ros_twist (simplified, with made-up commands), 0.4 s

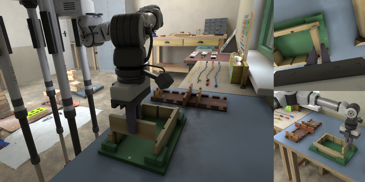R 486 -561 91, 0 0 -100, -39 -92 0, 11. Base. Camera 520 -923 320, -6 94 -35, 100 5 -4

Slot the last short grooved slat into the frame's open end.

twist: {linear: {x: 0.005, y: 0.005, z: -0.014}, angular: {x: -0.05, y: -0.07, z: -0.02}}
gripper: {position: 0.000}
cmd_vel: {linear: {x: 0.000, y: 0.000}, angular: {z: 0.000}}
